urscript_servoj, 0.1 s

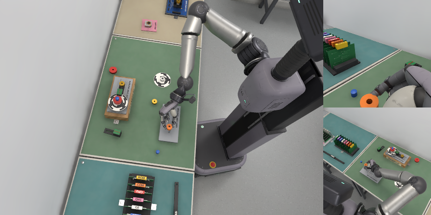R joints 114 42 46 125 10 24 -24, 455 48 944, -5 73 -68, 100 7 0, 11, tips 12 22 105, 13 53 106, 5 38 52, -8 36 47. Torso joints 764. Base. Camera 632 375 1894, -16 -40 -90, -98 18 9
servoj([1.9907, 0.7285, 0.8107, 2.1849, 0.1752, 0.4192, -0.4127])
rq_move(221)
set_thumb([0.012, 0.022, 0.105])
set_index([0.013, 0.053, 0.106])
set_middle([0.005, 0.038, 0.052])
set_ring([-0.008, 0.036, 0.047])
set_torso([0.764])
set_base([0.000, 0.000, 0.0000])

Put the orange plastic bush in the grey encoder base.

servoj([1.9718, 0.7322, 0.8214, 2.2446, 0.1720, 0.5316, -0.3888])
rq_move(255)
set_thumb([0.014, 0.040, 0.099])
set_index([0.016, 0.035, 0.099])
